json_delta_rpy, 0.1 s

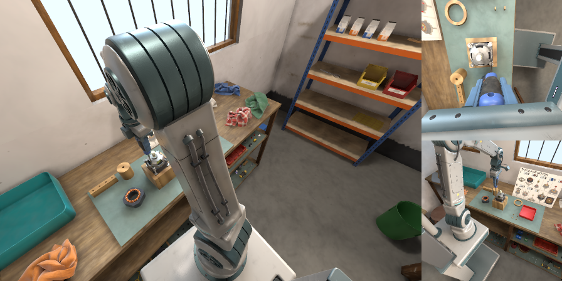R 473 21 296, -1 0 -100, -98 -19 1, 31. Base. Camera -15 99 781, 53 -43 -73, -63 -77 0

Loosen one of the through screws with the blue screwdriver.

{"arm": {"position": {"x": 0.3, "y": -0.2, "z": 1.0}, "rotation": {"roll": -0.1, "pitch": 0.1, "yaw": 9.5}, "grip": 0.00}}
